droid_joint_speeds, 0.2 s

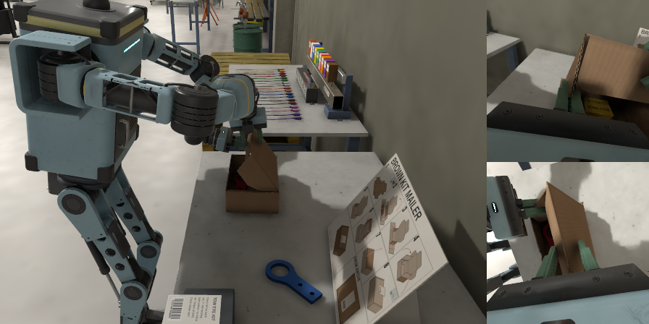R joints 93 22 -96 98 76 -60 -9, 465 13 187, 18 35 -92, 98 -6 16, 39. L joints 72 30 -118 112 -30 -90 116, 461 118 125, 98 -5 -20, -5 -100 0, 3. Torso joints 506. Base. Camera 444 -1153 725, -1 88 -47, 100 1 1

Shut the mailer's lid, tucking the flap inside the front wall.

[0.00, 0.00, 0.00, 0.00, 0.00, 0.00, 0.00, 0.65, 0.01, 0.02, 0.00, 0.01, 0.00, 0.04, 0.01, 0.82, 0.000, 0.000, 0.000, 0.00]
